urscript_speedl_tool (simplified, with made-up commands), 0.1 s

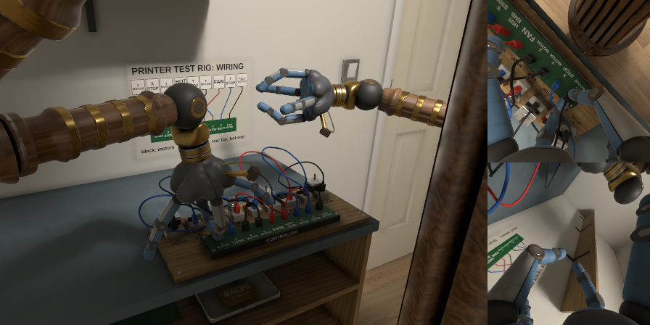R 54 173 888, -99 0 -15, 0 -100 0, 23, tips 0 -21 178, 146 0 157, 0 21 179, -146 0 157. L -57 412 639, 17 98 10, 46 1 -89, 4, tips 0 11 177, 139 0 161, 0 -13 178, -143 0 159. Base. Camera 451, 0 37 93, 100 -1 0

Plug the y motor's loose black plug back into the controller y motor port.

right: speedl(in_tool([0.000, 0.000, 0.000, 0.00, 0.00, 0.00]), a=5)
right: rq_move(225)
right: set_thumb([0.000, 0.000, 0.000])
right: set_index([0.000, 0.000, 0.000])
right: set_middle([0.000, 0.000, 0.000])
right: set_ring([0.000, 0.000, 0.000])
left: speedl(in_tool([0.000, 0.000, 0.000, 0.00, 0.00, 0.00]), a=5)
left: rq_move(255)
left: set_thumb([0.000, 0.270, 0.120])
left: set_index([-0.020, 0.000, 0.020])
left: set_middle([0.000, -0.430, 0.250])
left: set_ring([0.020, 0.000, 0.020])
set_base([0.000, 0.000, 0.00])
